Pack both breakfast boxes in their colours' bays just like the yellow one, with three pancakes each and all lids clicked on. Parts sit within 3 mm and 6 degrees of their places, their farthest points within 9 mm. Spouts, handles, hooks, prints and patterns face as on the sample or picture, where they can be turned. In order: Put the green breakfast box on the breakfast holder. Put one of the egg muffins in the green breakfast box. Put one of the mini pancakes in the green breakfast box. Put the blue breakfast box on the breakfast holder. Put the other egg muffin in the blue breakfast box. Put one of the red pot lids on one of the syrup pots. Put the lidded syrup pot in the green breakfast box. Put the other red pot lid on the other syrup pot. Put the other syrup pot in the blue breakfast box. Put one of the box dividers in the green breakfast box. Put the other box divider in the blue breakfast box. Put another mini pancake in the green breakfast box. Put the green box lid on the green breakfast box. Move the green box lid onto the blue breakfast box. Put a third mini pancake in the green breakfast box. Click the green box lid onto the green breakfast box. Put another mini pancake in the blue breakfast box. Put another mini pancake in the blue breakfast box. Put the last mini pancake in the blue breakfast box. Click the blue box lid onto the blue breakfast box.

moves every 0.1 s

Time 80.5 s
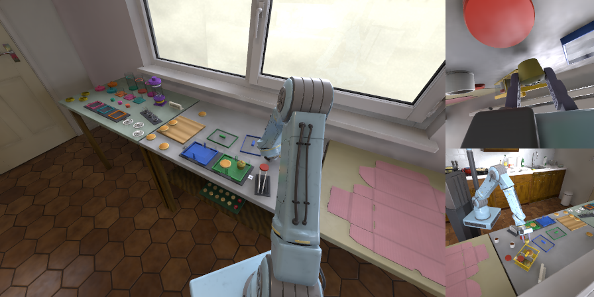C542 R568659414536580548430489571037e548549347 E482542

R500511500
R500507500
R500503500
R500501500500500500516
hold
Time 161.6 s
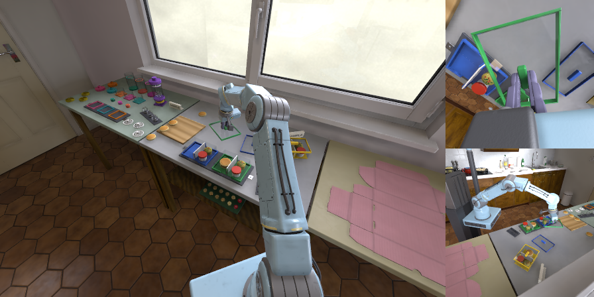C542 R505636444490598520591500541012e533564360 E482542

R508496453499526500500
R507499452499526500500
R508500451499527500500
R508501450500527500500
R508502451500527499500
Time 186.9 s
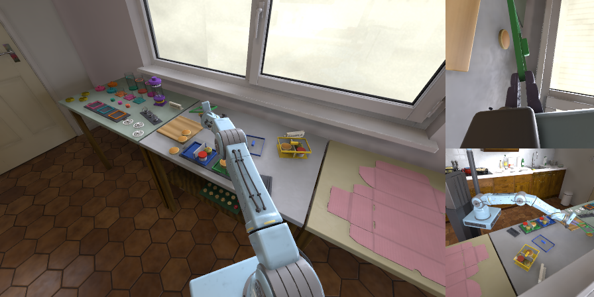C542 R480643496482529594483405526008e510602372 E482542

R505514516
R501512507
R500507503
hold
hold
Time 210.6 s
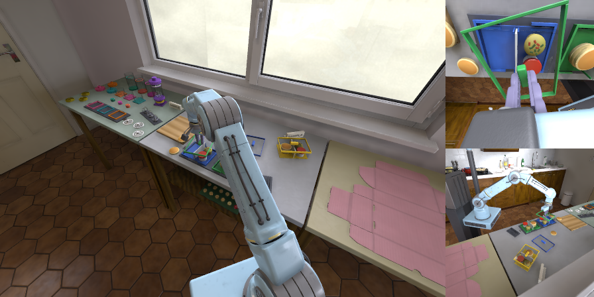C542 R477642423501600501597499476012e501564352 E482542

R529485482500471499500e527471487
R532491480500470498500
R532496479501470498500
R532497478502470499500
R533499479501471499500
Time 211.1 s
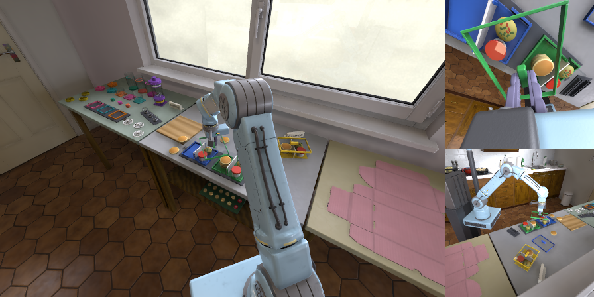C542 R494638412502600504595497531012e515549344 E482542

R533500479501470499500
R531502479502471499500
R532503479502471499500
R531505481501472499500
R528508483501473500500
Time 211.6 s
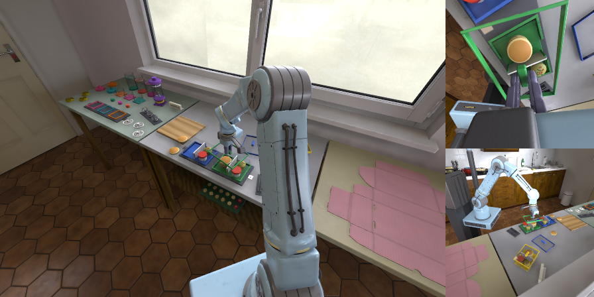C542 R510640401501600508565494576012e529540336 E482542

R519511488501481500500
R509512495501490500500
R502509499
R501504500500499500500
hold
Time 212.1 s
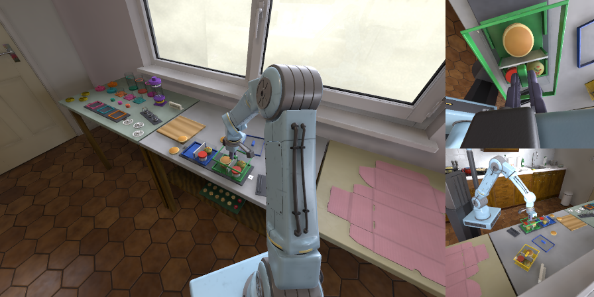C542 R514644398500600509553493584012e534539336 E482542

hold
R500500500
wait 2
R500502500500499500500
R499504500
R499508500
R499511500
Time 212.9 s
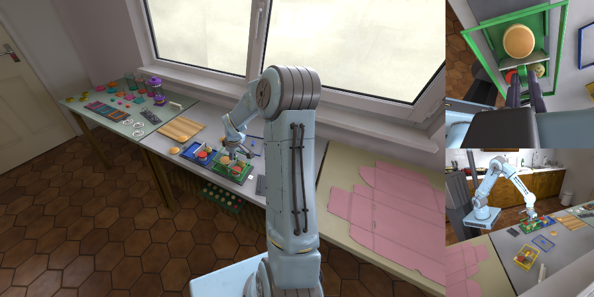C542 R514646398499600509553493585012e533540338 E482542

R499508501
R498503501
R498501501499500498500
R499503501497500496500
R500503502
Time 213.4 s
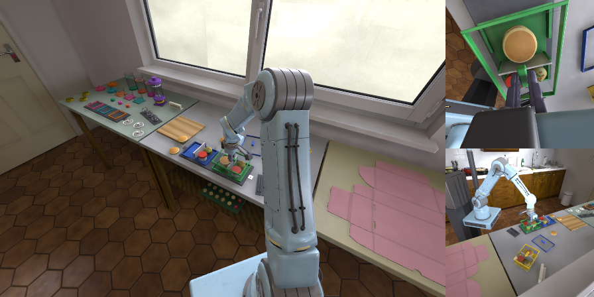C542 R513649399502600507553493585012e531542340 E482542

R501501502499500499500
R502501502498500501500
R501503501495500503500
R501505500
R501506499
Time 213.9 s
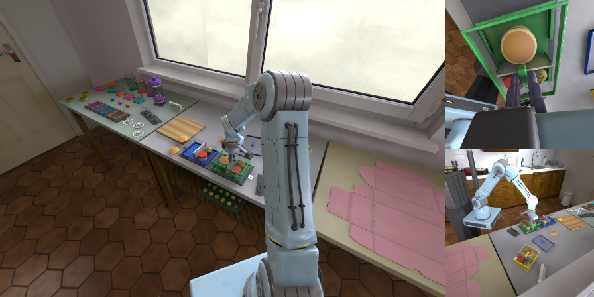C542 R514650399500600501553499585012e533544342 E482542

R500509499500500500500
R500513499
R500517499
R500520499
R500520499
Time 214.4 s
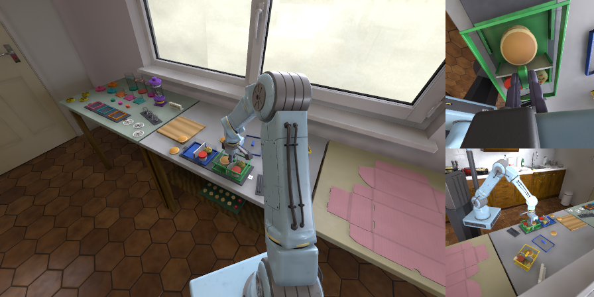C542 R514651400500600502553498585012e533545344 E482542

R501517499
R501512499
R501507499
R500502499
R500498499
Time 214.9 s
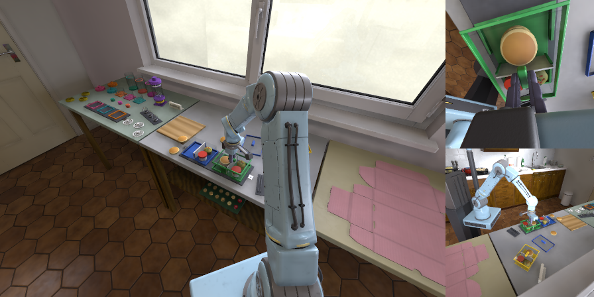C542 R514651400500600502553499585012e533545343 E482542

R500497499
hold
R500498500
hold
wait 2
R499500501
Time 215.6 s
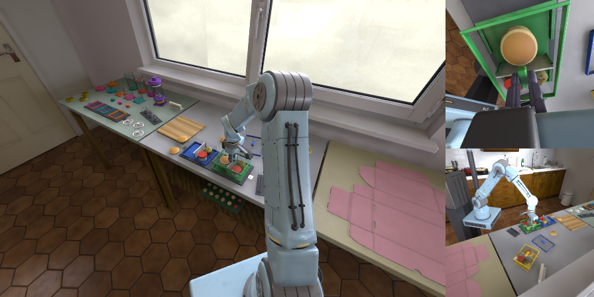C542 R514650399500600501553499585012e533544342 E482542

R499501501
R500502500500500500510
R501501499500500500504
hold
hold
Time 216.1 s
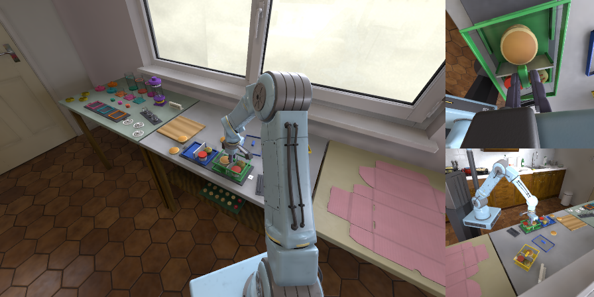C542 R514651399500600501553499585016e533545343 E482542

hold
R499500499
R499497499
R499489499
R497480501500499500540
R483476506500498500540
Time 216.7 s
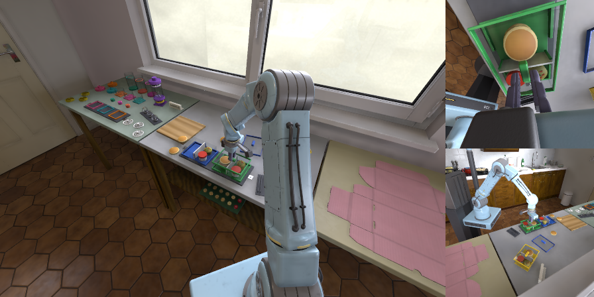C542 R513646399500600501552499585016e533543341 E482542

R467478511500497500540
R456487514500496500540
R451493516500495500529
R450498517499495500500
R450500517499496500500
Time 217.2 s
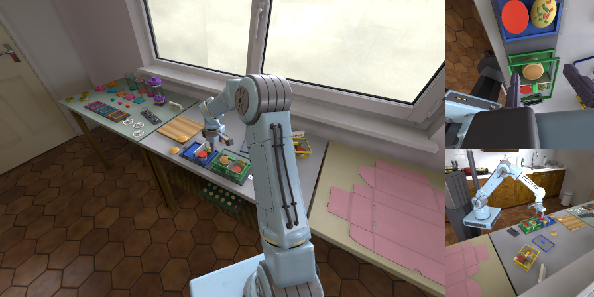C542 R490639407500600501546499589065e522547344 E482542

R450501517500496500500
R449500516501496500500
R451500516500496500500
R450500517500496501500
R450502517500496501500
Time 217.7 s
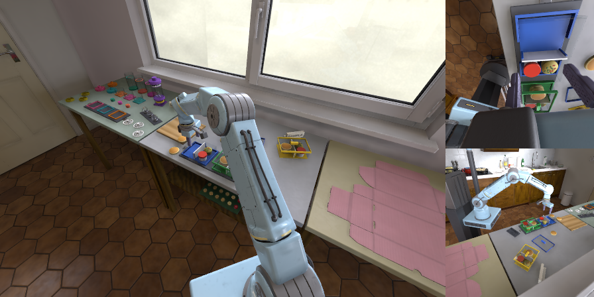C542 R463639416500600500539500592065e506562352 E482542

R451504516500495500500
R456510515500496500500
R462515514500497500500
R469522511501496500500
R474533508501496501500
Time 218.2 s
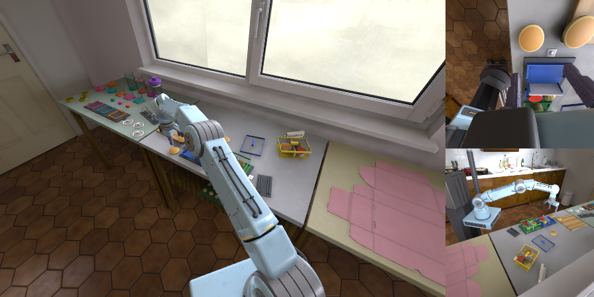C542 R441645424500600500531500595065e488587358 E482542

R484535506500497501500
R493527503
R498516501500499500500
R500507500
R500503501
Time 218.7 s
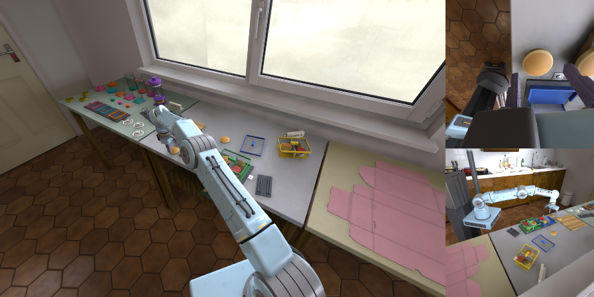C542 R436658425500600500528500596065e484599360 E482542

hold
hold
hold
R501506500
R501513501
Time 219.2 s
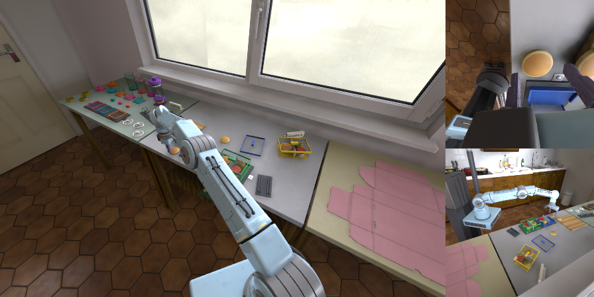C542 R436659426500600500528500596065e484599360 E482542

R501516501500501500500
R500514501
R501509501
R501505502
hold
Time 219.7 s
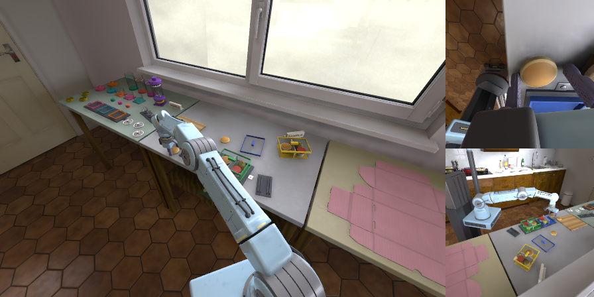C542 R437665426500600500529500596065e484602361 E482542

hold
hold
R500500500501500500488
hold
hold
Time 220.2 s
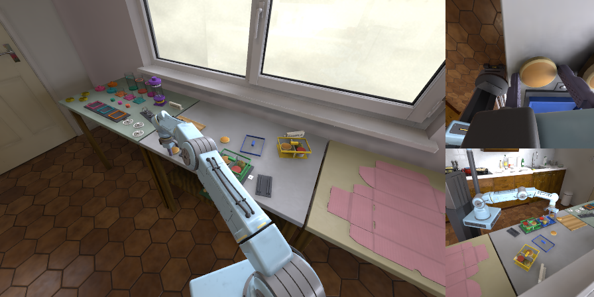C542 R437665426500600501529499596054e484602361 E482542

hold
hold
hold
R500491500
R501481500
R503470500
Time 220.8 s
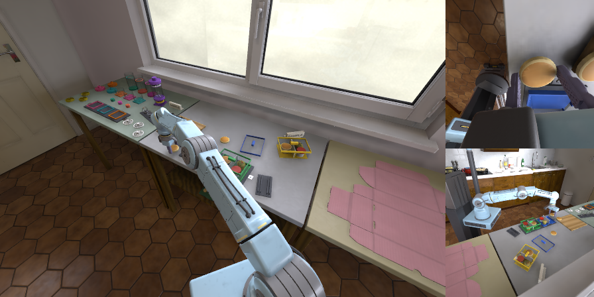C542 R437659426500600501529499596054e484600360 E482542

R508464500
R518462499
R528466498
R537478497
R543492497
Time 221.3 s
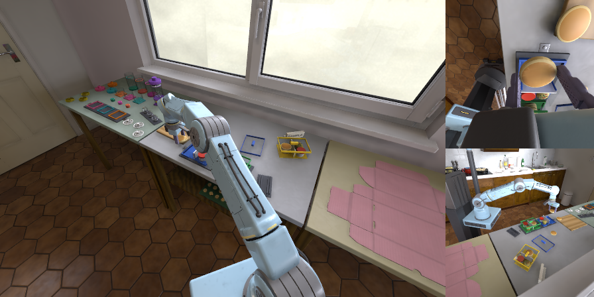C542 R451644425500600501529499596054e494581359 E482542

R544501497e535469500
R539506497
R524511499
R511512500
R503509500
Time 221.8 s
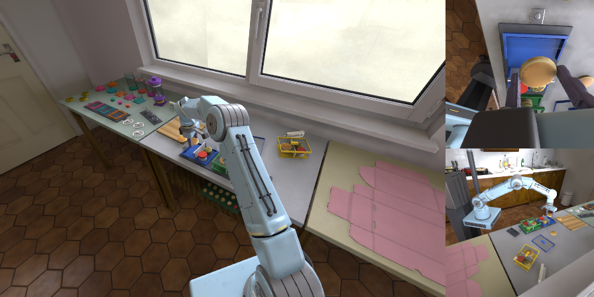C542 R465648424500600501529499596054e506571359 E482542

hold
hold
hold
R500504499500501500500
R500508499
R500514500
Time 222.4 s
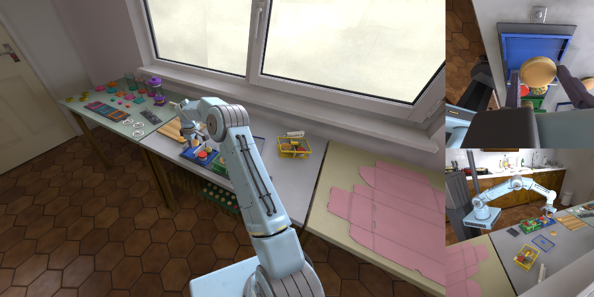C542 R465651424500600501530499595054e506572359 E482542

R500519500
R500521500
R501520500
R501517500
R500512500
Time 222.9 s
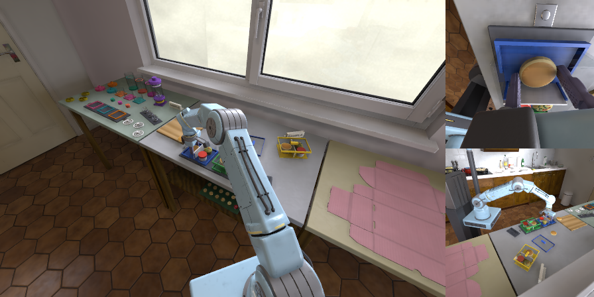C542 R465661424500600501530499595054e505576362 E482542

R499507500
R500505500
hold
R500502500500500500503
hold
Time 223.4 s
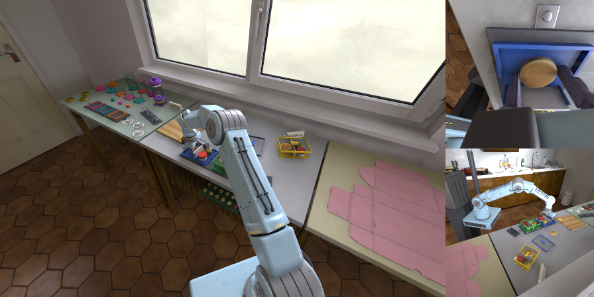C542 R465662424500600501530499595057e505577362 E482542

hold
hold
R500499499500500500503
R499496498
R499489498
